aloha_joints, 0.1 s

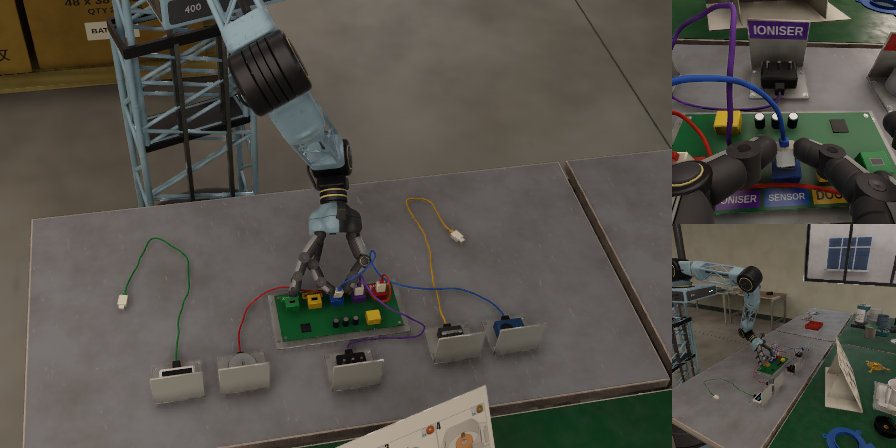R joints 8 90 24 116 23 -91 74, 644 58 65, 80 -32 -51, -36 -93 1, 13, tips 0 -18 174, 30 94 176, 0 18 177, -30 96 176. Torso joints 779. Camera 1680 -547 1569, -59 33 -74, 45 89 4
[0.148, 1.567, 0.427, 2.024, 0.400, -1.588, 1.287, 0.08, 0.000, -0.018, 0.174, 0.030, 0.094, 0.176, 0.000, 0.018, 0.177, -0.030, 0.096, 0.176, 0.779]

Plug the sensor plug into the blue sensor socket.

[0.148, 1.571, 0.424, 2.017, 0.400, -1.581, 1.286, 0.00, 0.000, 0.002, 0.165, 0.030, 0.094, 0.176, 0.000, -0.015, 0.160, -0.030, 0.095, 0.176, 0.778]
